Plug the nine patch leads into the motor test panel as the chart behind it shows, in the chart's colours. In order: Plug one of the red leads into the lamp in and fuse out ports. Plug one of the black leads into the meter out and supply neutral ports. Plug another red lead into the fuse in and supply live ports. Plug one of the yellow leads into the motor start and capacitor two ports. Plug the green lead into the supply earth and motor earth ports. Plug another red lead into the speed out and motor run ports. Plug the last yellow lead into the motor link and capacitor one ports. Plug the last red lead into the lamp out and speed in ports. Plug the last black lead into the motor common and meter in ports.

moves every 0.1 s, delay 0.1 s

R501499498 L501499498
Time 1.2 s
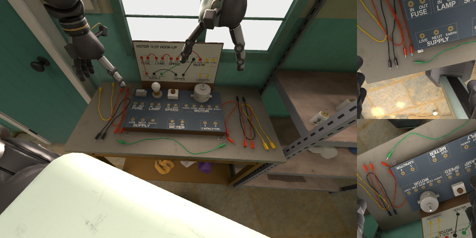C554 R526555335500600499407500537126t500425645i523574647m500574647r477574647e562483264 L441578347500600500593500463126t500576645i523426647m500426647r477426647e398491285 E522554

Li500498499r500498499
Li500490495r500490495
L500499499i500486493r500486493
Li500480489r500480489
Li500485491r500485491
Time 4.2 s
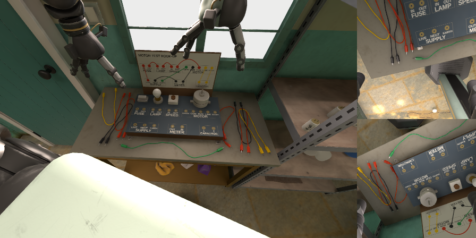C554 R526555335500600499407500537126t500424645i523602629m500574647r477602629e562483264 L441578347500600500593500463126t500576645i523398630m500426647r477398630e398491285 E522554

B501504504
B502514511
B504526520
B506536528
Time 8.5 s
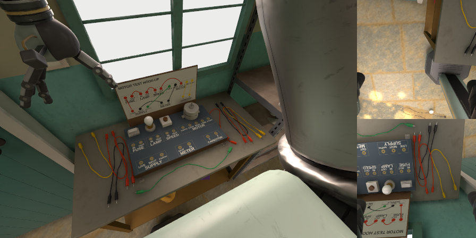C549 R444557318500600499409500459126t500424645i523602629m500574647r477602629e520485294 L376580264500600501591500541126t500576645i523398630m500426647r477398630e390493190 E476549

L495504496505499498500
L493507495506499497500
L491510494508499496500
L492514496509499495500
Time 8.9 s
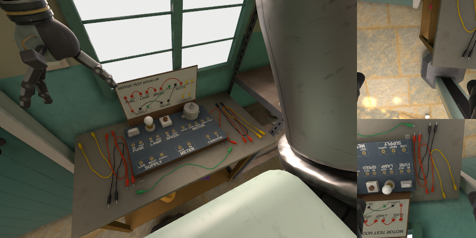C549 R444557318500600499409500459126t500424645i523602629m500574647r477602629e520485294 L373583263504600508591493542126t500576645i523398630m500426647r477398630e388498185 E476549

L494517498510499494500
L496521502511500494500
L500524506512502494500
L505527512512504493500e483545486
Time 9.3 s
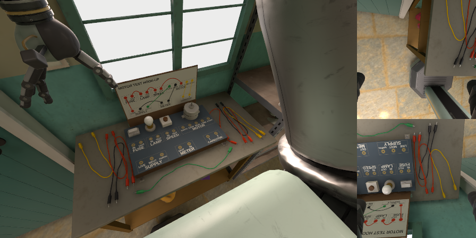C549 R444557318500600499409500459126t500424645i523602629m500574647r477602629e520485294 L370593264514596526589477538126t500576645i523398630m500426647r477398630e381516173 E476549

L511528518513505493500e482550492
L517529525513506493500e482552498
L522527530512508494500e482551506
L528524535512510495500e483548514
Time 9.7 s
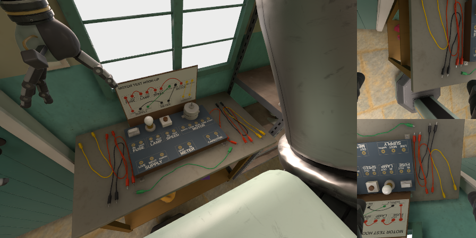C549 R444557318500600499409500459126t500424645i523602629m500574647r477602629e520485294 L377605275527587541589461524126t500576645i523398630m500426647r477398630e373538172 E476549

L533520538511511496500e484544521
L538517539510511497500e485540526
L540512539510512498500e488535528
L541509537509512499500e490529532
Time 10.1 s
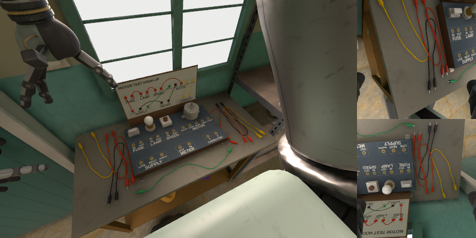C549 R444557318500600499409500459126t500424645i523602629m500574647r477602629e520485294 L390613290538580547589455505126t500576645i523398630m500426647r477398630e368551179 E476549

L540505534508512500500e492522533
L537503529507511501500e494515531
L534502525506510502500e496513529
L530500520505509502500e497507526
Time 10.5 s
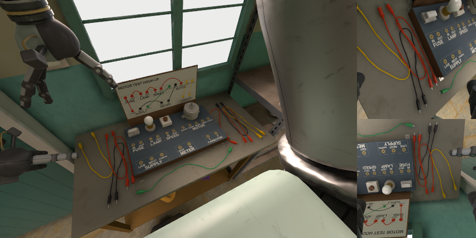C549 R444557318500600499409500459126t500424645i523602629m500574647r477602629e520485294 L407615304546574548588456484126t500576645i523398630m500426647r477398630e364561193 E476549

L525500515504508502500e498505522
L518499510503505501500e499504516
L513499506502503501500e500504509
L507499502e500501504
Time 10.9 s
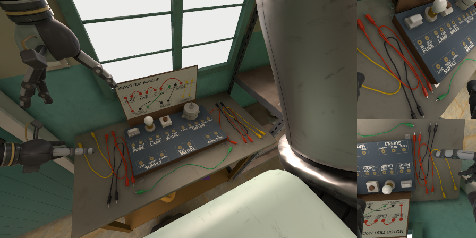C549 R444557318500600499409500459126t500424645i523602629m500574647r477602629e520485294 L416616310549573547587459473126t500576645i523398630m500426647r477398630e363564203 E476549

L503499500501501500500
hold
hold
hold
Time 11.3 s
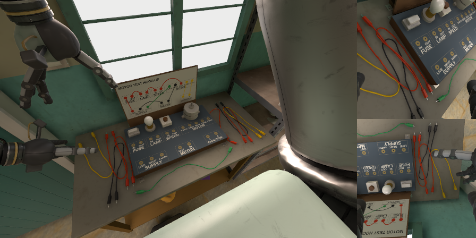C549 R444557318500600499409500459126t500424645i523602629m500574647r477602629e520485294 L417616311550573547587459471126t500576645i523398630m500426647r477398630e363564204 E476549

hold
hold
L502498499
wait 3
R504502501499492502500t500503500m500497500 L501500501495494497500t500497500m500504500
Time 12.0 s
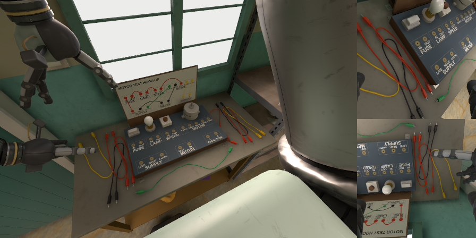C549 R444557318500600499409500459126t500424645i523602629m500574647r477602629e520485294 L417615311550573547587459471126t500576645i523398630m500426647r477398630e363564203 E476549

R507504503498484503500t500507500m500493500 L501502503490488494500t500493500m500507500
R510505505498481504500t500510500m500491500 L502502505488485494500t500490500m500510500
R510506506498482504500t500511500m500490500 L501502505489485494500t500489500m500510500
R510507506498482504500t500509500m500490500 L500502504489485494500t500491500m500510500
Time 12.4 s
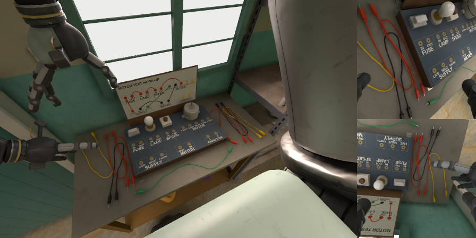C549 R446559319496600496420495440115t500433645i523602629m500565647r477602629e525485298 L417616312548575546586450493115t500567645i523398630m500435647r477398630e363565207 E476549

R511507506499481505500t500508500m500489500 L500503504489485494500t500492500m500510500
R512507506499481505500t500506499m500489499 L500503505489485494500t500494500m500511500
R513508507499482505500t500506499m500489499 L500504506489485494500t500494500m500511500
R515510507499482505500t500506500m500489500 L500504507490485494500t500494499m500511498
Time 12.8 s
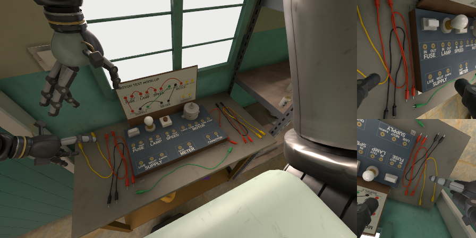C549 R451563323490599492443488418090t500442645i523602629m500550646r477602629e536485306 L416618315544579543578442524091t500558646i523398630m500449647r477398630e364567213 E476549

R516511507500482505500t500507500m500489500 L500504507490485495500t500493499m500511494
R517511507500481505500t500508500m500489500e520503509 L500505507490484495500t500492499m500511489
R517511508500481506500t500509500m500489500e520503508 L500505507490484495500t500492499m500511486
R518512507500482506500t500509499m500488500 L500505507490484494500t500491496m500510489
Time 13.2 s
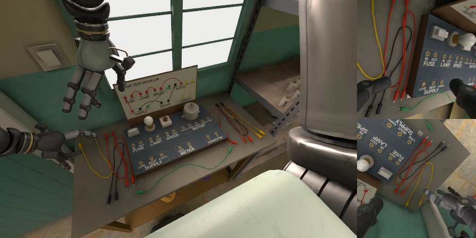C549 R456567326486598489466485407072t500449645i523602629m500539646r477602629e543486309 L415620318542581542566442547070t500551645i523398630m500463639r477398630e364568216 E476549

R519512507501482506500t500509499m500488500 L499505508490484495500t500491493m500510494
R519512507501481506500t500509500m500488500 L499506509490484495500t500491490m500510498
R519512506501482506500t500509500m500488500 L500506510491484495500t500490488m500511500
R519513505501482506500t500510500m500495500 L499507510491483495500t500490490m500505500
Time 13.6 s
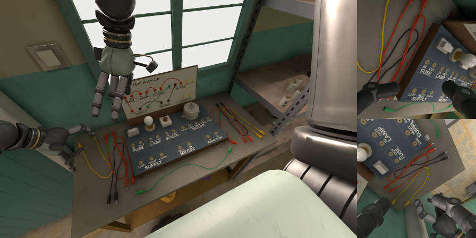C549 R463572329480597485494484401049t500458645i523602629m500526647r477602629e553488313 L414623321539583539547446569047t500539637i523398630m500475631r477398630e365569222 E476549

R519512505501483506500t500511500m500495500 L499506509491484496500t500491494m500504500
R519512504502482507500t500512500e522511511 L499506509491484496500t500492497m500502500e504500517
R520512504502482507500t500512500e523512512 L500507510491484496500t500493500
R520512503502482507500t500506500e523513510 L499507511491483495500t500494500
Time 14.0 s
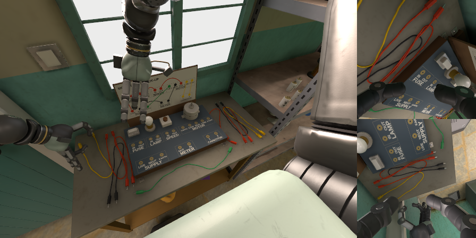C549 R471578331475595481522487403031t500470645i523602629m500520647r477602629e563491316 L413627326535586536524454585031t500528628i523398630m500480631r477398630e366571229 E476549

R520512503503483507500t500502499i500499501m500494498r500499501e523516511 L499507510492482495500t500494501e504496515
R520512502503483508500t500501500i500501500m500500501r500501500e523518511 L499507510492483496500e503495515
R520511501503483508500t500504500m500501500e523519511 L498507510492483496500t500501500m500501500e505499516
R520512501503482508500e523520510 L499508510492482496500t500499498i500501501m500504498r500501501
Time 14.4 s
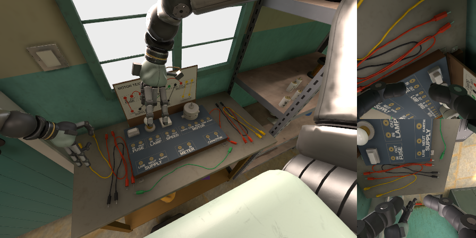C549 R479583333470593478548495412025t500475645i523603629m500517646r477603629e573498321 L412630330533588534498465594024t500523629i523398630m500481631r477398630e368569235 E476549

R519511501504483507500t500502500m500501500e522521509 L499507510492483497500t500500499i500500499m500501500r500500499
R520512500504483508500t500502499i500498502m500495498r500498502 L499508510492483496500
R520511500504483508500t500501500i500499500m500501500r500499500e522518504 L498508510492482496500t500498501m500498501e506495516
R520512499504483508500t500501500m500498500e522520504 L498508509493482497500e506494515
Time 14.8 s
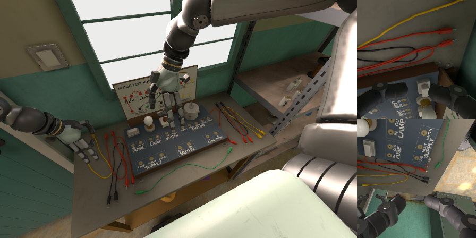C549 R488589333464590474571508430020t500478644i523602629m500516646r477602629e587508324 L411635335529591531468479592023t500523629i523401633m500482630r477401633e371570242 E476549

R520511498505483508500t500504499i500498502m500495499r500498502e521519502 L498506510493482497500i500498498r500498498
R520511498505483509500t500506498i500496503m500491497r500496503e522521501 L498508509493482497500t500499500
R519511498505483509500t500500501i500503497m500503501r500503497e521520500 L499508509493482497500i500498498r500498498
R517510498505484509500i500504496r500504496e519519499 L499508509493482497500i500495495e508496516
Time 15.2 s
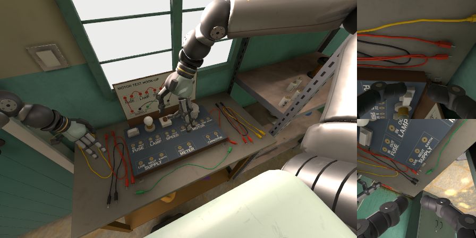C549 R496594333460587471584523451012t500482644i523598633m500512644r477598633e597517324 L410638340526592528443490582022t500521629i523403634m500481631r477403634e374570248 E476549

R517510497505484509500e518521499 L498508509493482497500r500498498e508494516
R516509497506484509500e517519498 L498507510494482497500e509498516
R515509496506484509500e516515496 L498509509494482498500
R514507497506484509500e514517497 L498508509494482498500r500496496
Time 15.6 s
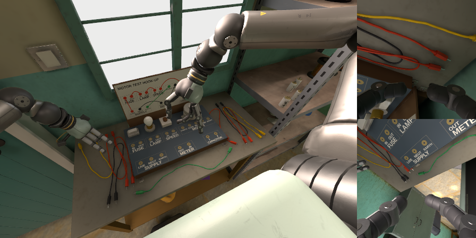C549 R503599332455583468589538474022t500479645i523602629m500519647r477602629e606525322 L409642344522594526423501564022t500521629i523402633m500481631r477405635e377569254 E476549

R513506497506484510500e513519497 L498508508494481498500
R512506497506485510500 L498508508494481498500r500495496
R511506497507485510500 L499509508495482498500
R510505497507485510500 L498509507495481498500
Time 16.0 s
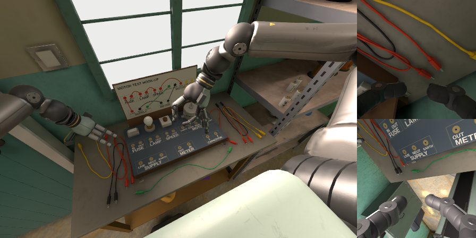C549 R508601332451580465586550495022t500479645i523602629m500519647r477602629e611531320 L408646348519595523410508543022t500521629i523402633m500481631r477403635e380571259 E476549

R508504497507485510500 L498509506495481498500r500496496
R507504497508485510500e508513497 L499509505495481498500r500496497e511497514
R506503497507487510500 L499509504495482498500e510496514
R504502497504492506500 L499508504495481499500e511501511
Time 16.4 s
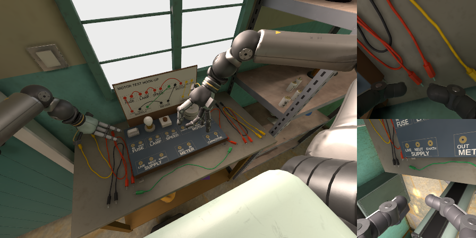C549 R511603331447576462576562520022t500479645i523602629m500519647r477602629e615536318 L408650351516597520402513515022t500521629i523402633m500481631r477400631e384572264 E476549

R502500499501497502500 L499508502496481499500e510504511
L498508502496481499500
R499499498 L498508501496483499500
L500504500498489499500
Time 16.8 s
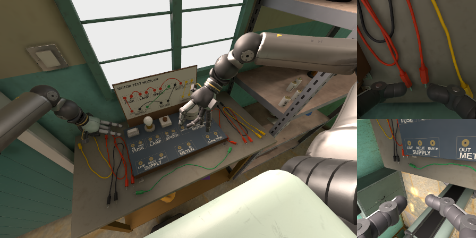C549 R512604331446575461572565525022t500479645i523602629m500519647r477602629e617538317 L407654352512598517402515486022t500521629i523402633m500481631r477398629e388572268 E476549

hold
hold
hold
hold
hold
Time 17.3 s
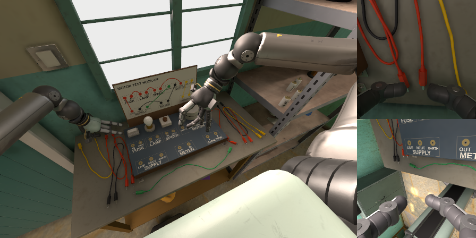C549 R512604331446575461572565525022t500479645i523602629m500519647r477602629e617538317 L407655353511598517403515479022t500521629i523402633m500481631r477397629e389573268 E476549

L499500499
R499498498 L498500498
L499499498
hold
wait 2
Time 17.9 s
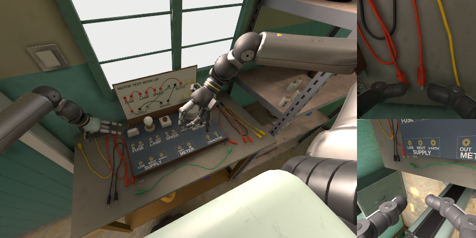C549 R512603330446575461572565525022t500479645i523602629m500519647r477602629e617538317 L406655353512598517403515479022t500521629i523402633m500481631r477397629e389573268 E476549

L499502501498492500500
L498505503496484499500
L498506504496481499500
L497505504497482500500
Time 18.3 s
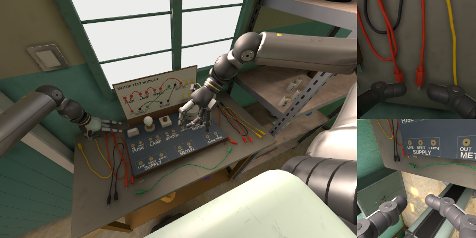C549 R512603330446575461572564525022t500479645i523602629m500519647r477602629e617538317 L406657354510598515408515464022t500521629i523402633m500481631r477397629e391573270 E476549

L495505508498489500500
L494506512
L495504509500499500500
hold
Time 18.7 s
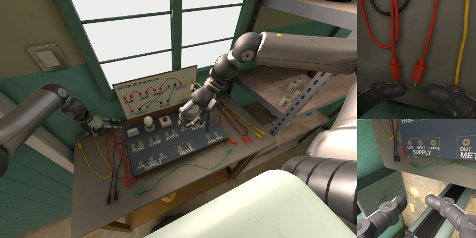C549 R512603330446575461572564525022t500479645i523602629m500519647r477602629e617538317 L404659358508599514413514452022t500521629i523402633m500481631r477397629e398574276 E476549

hold
hold
hold
L501505497
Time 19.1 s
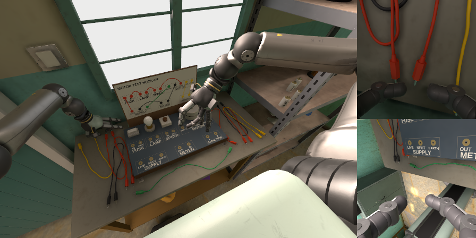C549 R512603330446575461572565525022t500479645i523602629m500519647r477602629e617538317 L404660358508599514414514452022t500521629i523402633m500481631r477397629e399573277 E476549

L503511497
L502514497
L501512498
L500510498
